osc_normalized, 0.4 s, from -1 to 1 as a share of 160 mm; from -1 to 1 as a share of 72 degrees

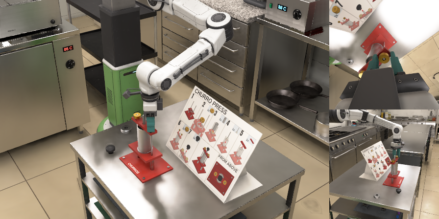R 698 -298 1045, 0 0 -100, 84 -54 0, 36. Base. Camera 1837 -976 1949, -71 46 -53, 55 83 -1

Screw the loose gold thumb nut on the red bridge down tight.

[0.000, -0.001, 0.002, 0.000, 0.000, 0.074, 0.64, 0.000, 0.000, 0.000]
